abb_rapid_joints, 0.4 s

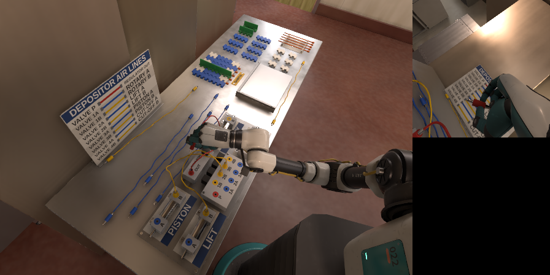R joints -9 28 122 13 -28 0, 501 -301 1031, 73 -7 -68, 67 30 68, 2, tips 18 34 106, 18 58 108, 7 45 63, -10 42 57, -22 42 51. Torso joints 411. Base. Camera 382 123 1688, 10 -58 -81, -96 -26 7
MoveAbsJ [-9.0,27.6,121.9,12.7,-27.6,-0.2], vmax, fine, tool0;
g_MoveTo 2.3;
Set_thumb [18.1,34.0,106.1];
Set_index [18.3,57.8,108.3];
Set_middle [6.6,44.7,63.3];
Set_ring [-9.9,42.4,56.6];
Set_little [-21.8,41.8,50.9];
Set_torso [411.3];
Set_base [0.0,0.0,0.0];

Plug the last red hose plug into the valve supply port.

MoveAbsJ [-11.0,29.0,122.9,18.9,-28.1,-10.8], vmax, fine, tool0;
g_MoveTo 0.0;
Set_thumb [18.1,37.0,105.0];
Set_index [19.3,51.8,105.3];
Set_middle [6.6,44.7,63.4];
Set_ring [-10.1,42.4,56.7];
Set_little [-21.8,41.8,51.9];
Set_base [0.0,0.1,0.0];
